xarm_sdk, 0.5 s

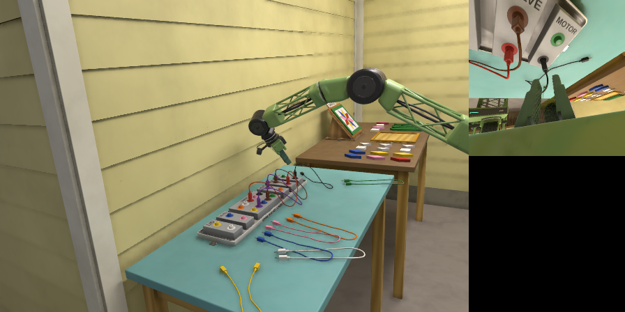R 1013 -46 938, -33 -41 -85, 71 -70 6, 22. Base. Camera 361 1349 1400, 54 -80 -26, -84 -54 -8
arm.set_servo_cartesian([1013.3, -46.5, 938.4, 176.1, 31.6, 43.1])
arm.set_gripper_position(177)
base.move(0.0, 0.0, 0.0)

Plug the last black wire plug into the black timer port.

arm.set_servo_cartesian([1016.0, -77.8, 975.6, 177.0, -0.7, 32.6])
